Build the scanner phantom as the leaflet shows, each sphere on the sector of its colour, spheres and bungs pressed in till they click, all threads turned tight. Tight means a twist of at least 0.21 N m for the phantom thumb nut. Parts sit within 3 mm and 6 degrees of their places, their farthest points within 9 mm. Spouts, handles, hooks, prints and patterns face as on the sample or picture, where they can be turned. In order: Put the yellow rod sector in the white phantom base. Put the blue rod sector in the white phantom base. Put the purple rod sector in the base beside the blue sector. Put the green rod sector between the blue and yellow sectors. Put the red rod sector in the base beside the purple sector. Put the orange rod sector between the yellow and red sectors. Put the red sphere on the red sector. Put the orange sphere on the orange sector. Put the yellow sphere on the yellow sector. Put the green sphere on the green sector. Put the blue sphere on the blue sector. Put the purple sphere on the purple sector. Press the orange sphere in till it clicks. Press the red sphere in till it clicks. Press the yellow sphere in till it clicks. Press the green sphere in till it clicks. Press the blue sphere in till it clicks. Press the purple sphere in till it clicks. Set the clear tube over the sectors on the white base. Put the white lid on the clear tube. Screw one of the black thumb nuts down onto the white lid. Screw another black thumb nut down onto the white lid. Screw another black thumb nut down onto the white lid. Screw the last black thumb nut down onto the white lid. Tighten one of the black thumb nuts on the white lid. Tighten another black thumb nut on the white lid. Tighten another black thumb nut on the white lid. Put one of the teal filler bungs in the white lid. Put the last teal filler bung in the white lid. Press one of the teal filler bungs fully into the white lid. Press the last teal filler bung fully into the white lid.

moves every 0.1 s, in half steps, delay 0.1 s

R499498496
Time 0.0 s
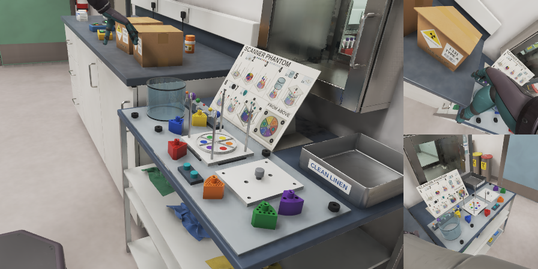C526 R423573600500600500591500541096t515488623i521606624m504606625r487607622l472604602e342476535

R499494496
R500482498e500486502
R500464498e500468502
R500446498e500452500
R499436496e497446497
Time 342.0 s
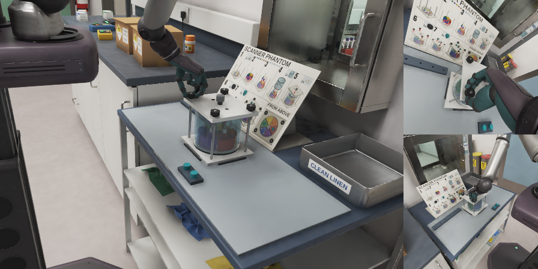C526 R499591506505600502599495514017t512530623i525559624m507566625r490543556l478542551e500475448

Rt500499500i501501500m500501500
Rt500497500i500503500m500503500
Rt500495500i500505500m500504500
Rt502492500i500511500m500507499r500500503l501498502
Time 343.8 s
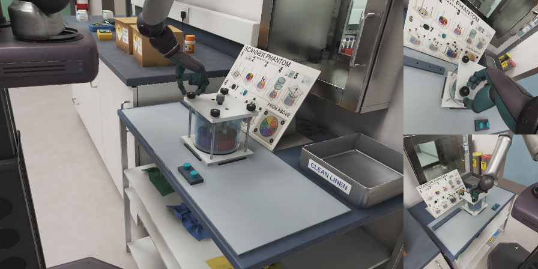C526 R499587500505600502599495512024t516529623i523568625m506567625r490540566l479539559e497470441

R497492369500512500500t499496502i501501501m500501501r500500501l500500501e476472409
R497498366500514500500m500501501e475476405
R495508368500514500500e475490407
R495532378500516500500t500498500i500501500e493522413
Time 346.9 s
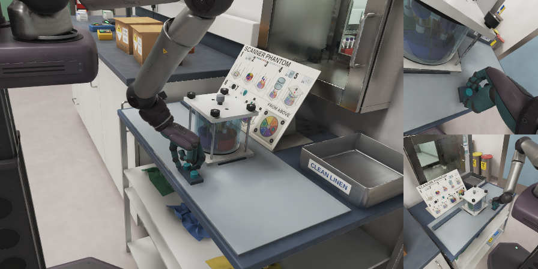C526 R499627456505600500599495486029t515524624i524568626m506568625r490540566l478539560e505509416

Rt500506500i500494500m500495500
Rt500506500i500494500m500495500
Ri500494500m500495500
R500502498t501506500i499499500m500497500
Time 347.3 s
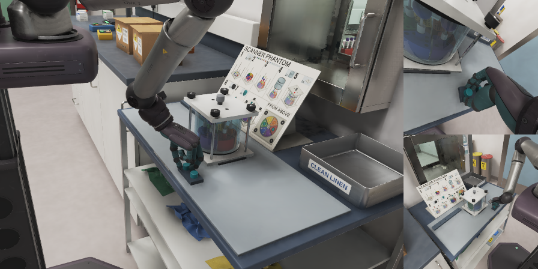C526 R499626457505600500599495486017t514529625i524561626m506562626r490540566l478539560e506509416

Ri499500499m500500499
Rt501508498i499494498m500496498l501500499
Rt501514495i499490497m500492497r500500497l501500497
Rt502518493i498488496m499490496
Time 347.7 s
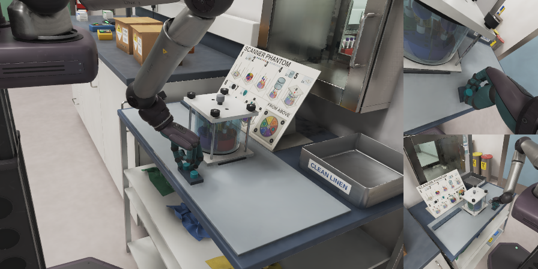C526 R499626456505600500599495486015t515531625i524560626m506561625r490540566l479539559e506509416

R500492498i498489497r500500497l501500497
R498472498i498490497r500500497l501500497
R498442500r500500497e493444487
R498414500500498500500r500500497l500500498e484416483
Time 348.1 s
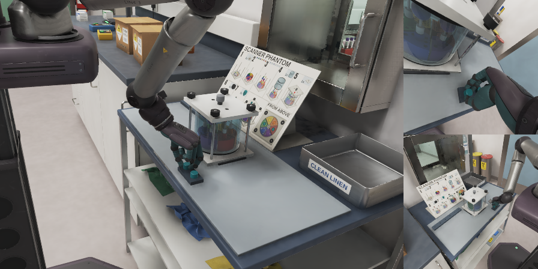C526 R499624456505600500599495486013t514532624i525559626m506560625r490540561l479539555e505505415

R500396500500496500500t502517495r500500497l500500498e474392485
R498384500500494500500e464368486
R502380508500494500500r500501498l500501498e452362494
R504382520500494500500
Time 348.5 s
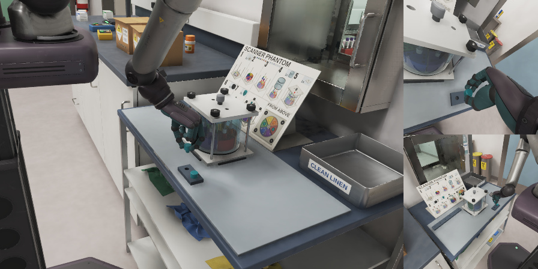C526 R499605457505600500599495488013t514532624i524559626m506560625r491540558l479539553e499483413

R513392540500494500500
R523406565502494502500r499501499l500501499
R529424586502494502500e460418552
R536444598500494502500e480450558
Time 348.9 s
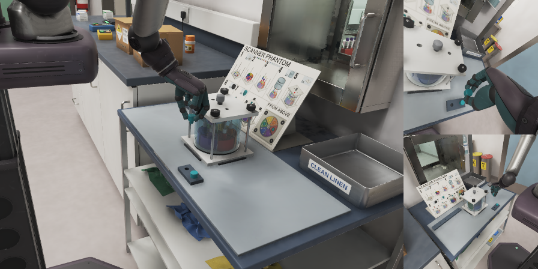C526 R502587465505600501600495492013t514532624i524559626m506560625r490541557l479541551e490462419

R538458606500494500500r500502499l500501499
R541464610500494500500
R539466612502494500500
R541466610502494500500
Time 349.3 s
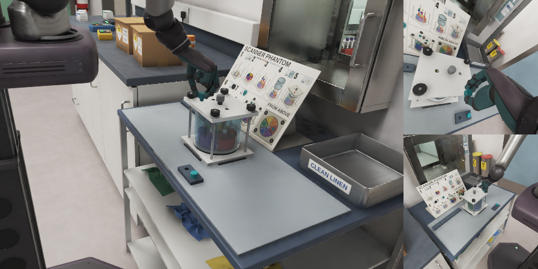C526 R509579484505600501600496495013t514532624i524559626m506560625r490543556l478542551e489458431

R537478602502494500500e513514550
R532502587502494500500e527532547
R522526563500494500500e533544540
R514536534500496500500
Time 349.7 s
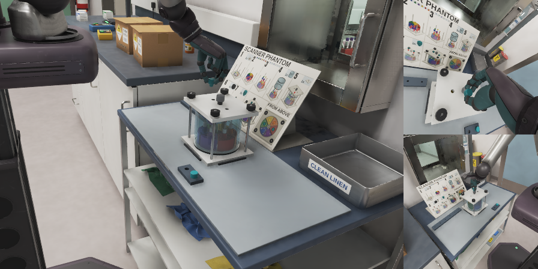C526 R515577502504600502600496499013t514532624i524559626m506560625r490543556l478542550e493463440

R505532511
R500518500
hold
hold
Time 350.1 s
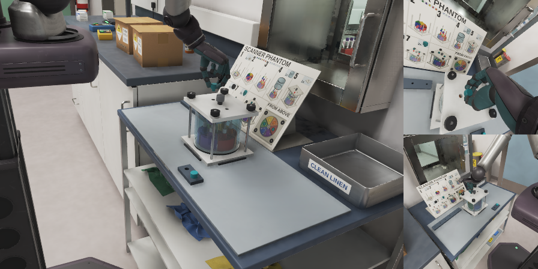C526 R516582505504600501600496500013t514532624i524559626m506560625r490543556l478542550e495466442

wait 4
Ri497489496m500493497
hold
hold
R500508498502500500500t503525491i497485494m500489495l500500501
R500518498504500499500t504528489i497484493m500488494
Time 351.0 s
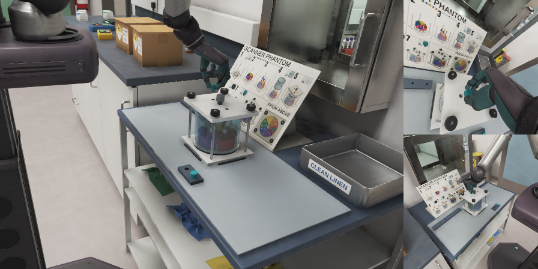C526 R517582505504600502600496500013t514532624i524559626m506560625r490543556l478542551e495467442

R500524498
R500524498
R500520498l501500500
R498520498
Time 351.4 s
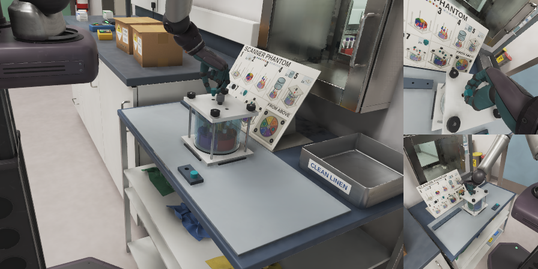C526 R517587505504600503600496500012t513532624i523558625m506559625r490543556l478542551e497470443

R498520498
R500518498
R500512498
hold
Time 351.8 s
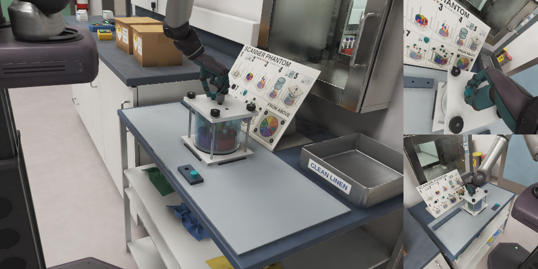C526 R517589505505600503600495500012t513532624i523558625m506559625r490543556l478542551e499473444

hold
R498512498
R498516498
R498522498
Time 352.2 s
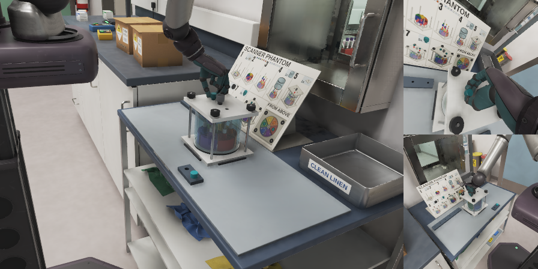C526 R517590505505600503600495500012t513532624i523558625m506559625r490543556l478542551e499473444

R498524498
R498526498
R497526497
hold
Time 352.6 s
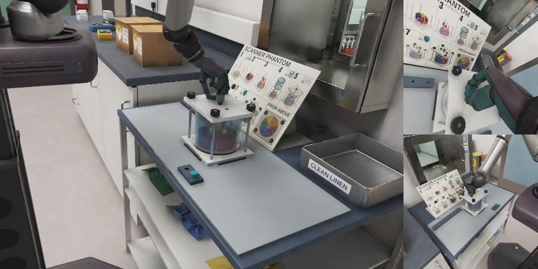C526 R517591505505600504600495500012t512532624i523558625m506560624r490543556l478542551e499474445

hold
R498516498
R498510498
R498502498e503506497
R498498498t504522492i498489496m499490496
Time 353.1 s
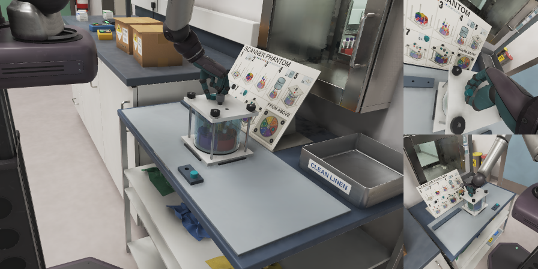C526 R517591505504600503600496500012t512532624i523558625m506560625r490543556l478542551e499474444

R498496498t501508498i499496499m500497499
Rt500499500i500501500m500501500
Rt500497500i500503500m500503500
Rt500496500i500505500m500505500
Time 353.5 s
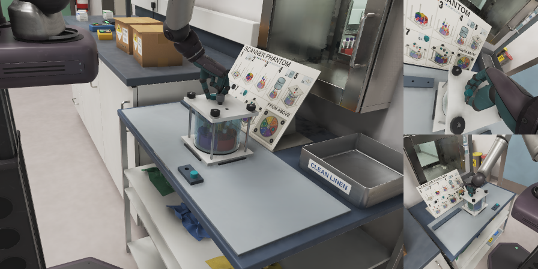C526 R517591505504600503600496500016t512530624i524560626m506561625r490543556l478542551e499474444

Rt502493500i500510500m500509500r500498504l501498502
Rt502496500i500508500m500506500r500499504l500499503
Rt502498500i500504500r500498507l500498505
Rl500499504
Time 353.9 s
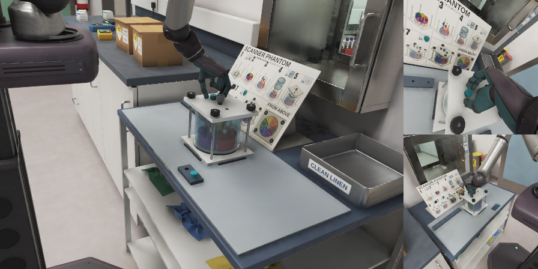C526 R517591505504600503600496500030t514524624i524569625m506569625r490542560l478541554e499474444

Rr500500503l500500502
Rr500500502l500500502
Rr500500502
hold
Rr500500501l501500501
R500496498l501500501
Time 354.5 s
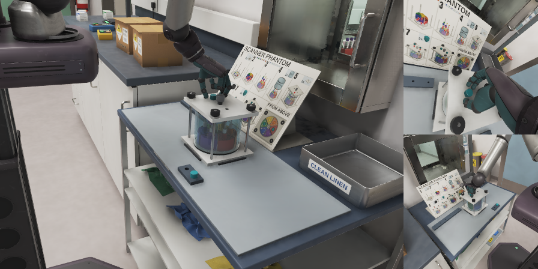C526 R517591505504600503600495500030t514524624i524569625m506569625r490540565l478539558e499474444

R500478498
R499454494500502500500l500500501
R494432481500506500500
R489424461500510500500
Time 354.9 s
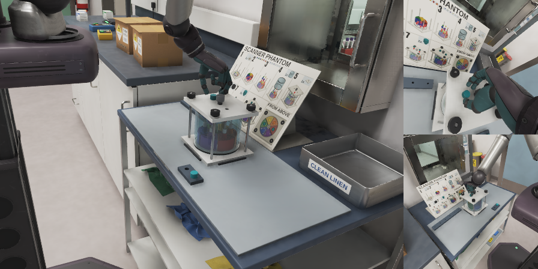C526 R517584504505600503600495499030t514524624i524569625m506569625r490540566l479539559e496468442

R482448428500510500500e462446447
R475482399498510500500e472466437
R471508379498510500500e478482431
R470516374500512500500e480486431
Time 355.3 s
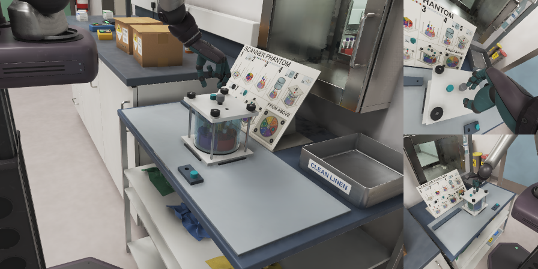C526 R513578489505600502600495493030t514524624i524569625m506569625r490540566l479539560e490460432

R469518372500512500500e478490429
R470518374500510500500e478494427
R470526376498510500500e483506426
R469538380498512500500e494524426
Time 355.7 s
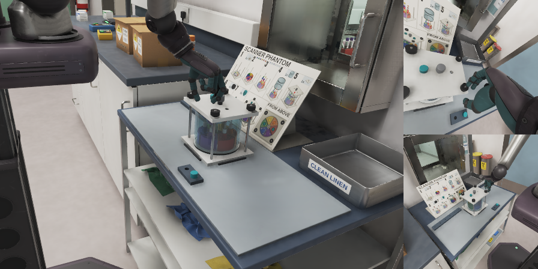C526 R508582466505600502599495486030t514524624i524569625m506569625r490540566l479539560e487459418

R472560394498514500500e515556431
R478582411498514498500e536586439
R483602434498512498500e553618453
R488614457498512498500e559636472
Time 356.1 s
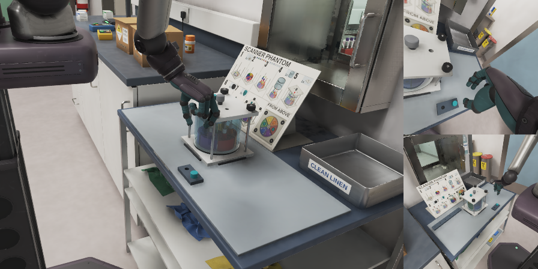C526 R505596449505600500597495478030t514524624i524569625m506569625r490540566l479539560e492472407

R491616479500510500500e555638490
R494610493500508500500e546626504
R498586498498506500500e530602508
R498562498498506498500e521574510
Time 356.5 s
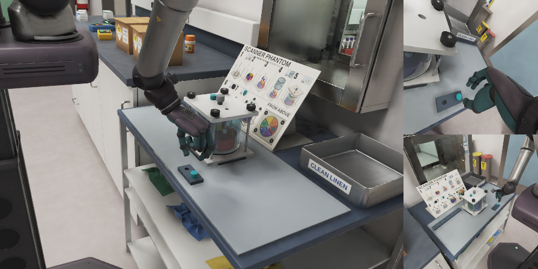C526 R504615446505600500596495473030t514524624i524569625m506569625r490540566l479539560e500495406

R498532500
hold
R498502500
hold
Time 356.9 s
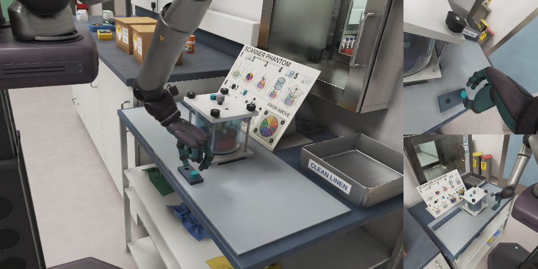C526 R504619447506600499596494471030t514524624i524569625m506569625r490540566l479539560e501500407

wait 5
R498514498
R500530498
R500540500
R500536500
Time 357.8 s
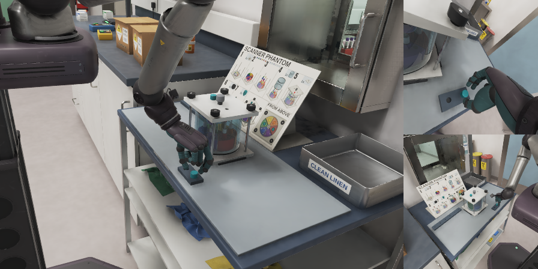C526 R504624446506600499596494471030t514524624i524569625m506569625r490540566l479539560e502504407

R498522500
hold
R498502500
Rt501500500
hold
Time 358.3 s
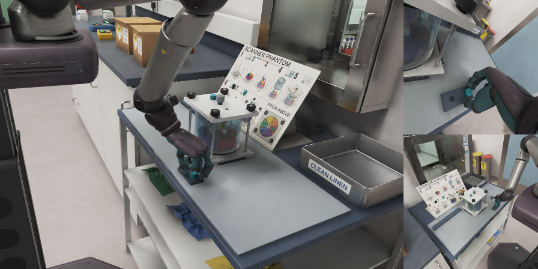C526 R504627446506600499596494471029t514525624i524569625m506569625r490540566l479539560e503507408

hold
Rt501504501i500495500m500496501
Rt501504500
R498502500500500500500t501505500i500494500m500495500
Rt500506500i500494500m500494500
Ri500494500m500494500
